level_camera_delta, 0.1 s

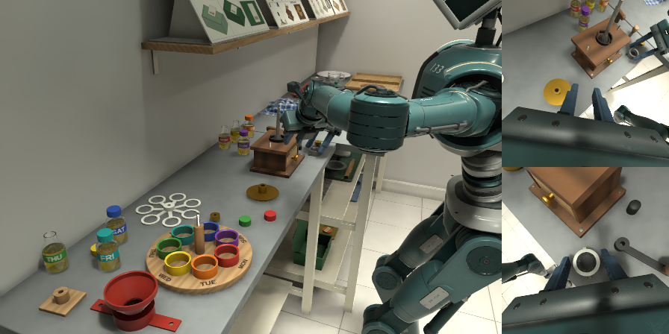R 239 520 1315, -48 82 -32, -55 1 84, 57. L 120 375 1008, -19 75 63, 96 0 29, 27. Base. Camera 547, 0 42 91, 100 -1 0

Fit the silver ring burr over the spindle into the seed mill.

R501500499500501500460 L500500500 B500500500
